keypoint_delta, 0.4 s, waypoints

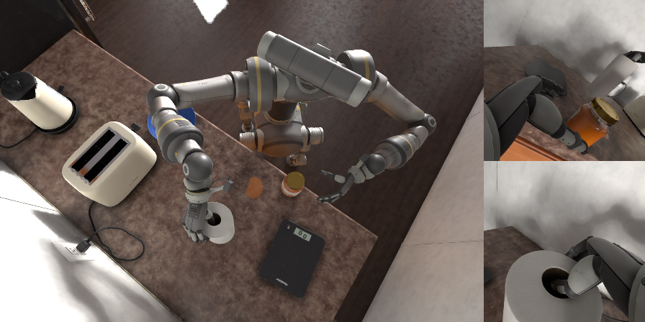R -92 775 63, 24 92 -32, -38 -21 -90, 24, tips 13 19 104, 17 56 105, 3 56 105, -11 52 101, -23 53 92. L 284 929 237, -96 23 15, 15 -3 99, 81, tips 13 11 103, 18 -89 104, 3 -90 105, -11 -90 102, -23 -85 87. Camera 1011, 0 94 33, 100 0 0

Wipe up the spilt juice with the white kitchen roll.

R557503580495497493510504519t501528490i500485495m500492497r500498499l500500500 L500500500t500501500i500499500m500500500r500500500l499497499
